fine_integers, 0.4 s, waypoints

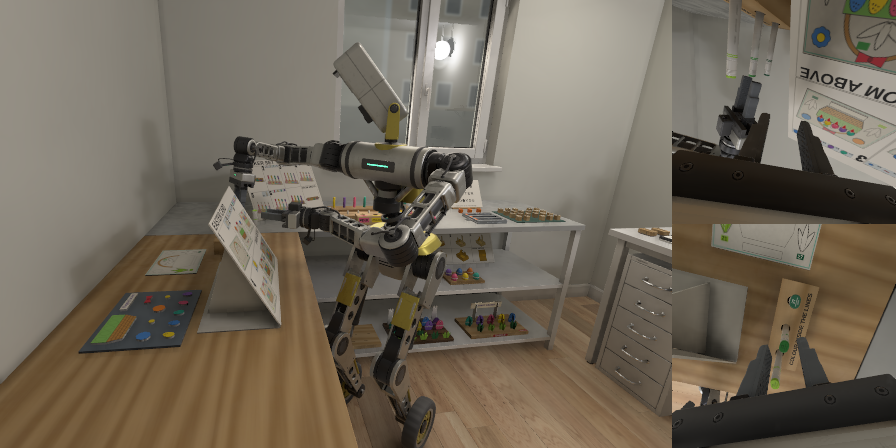R 298 -448 175, 14 -4 -99, -27 -96 0, 32. L 307 -286 177, 39 -92 0, 92 39 0, 34. Base. Camera 1081 583 495, -76 -58 -29, -61 79 4
29756,-44771,17465,30833,-4256,2193,3215,30735,-28568,17714,9134,13687,-9101,3445,0,0,0

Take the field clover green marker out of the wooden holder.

29756,-44766,9366,30841,-4253,2218,3215,30737,-28587,17703,9134,13685,-9101,3445,0,-2,-3
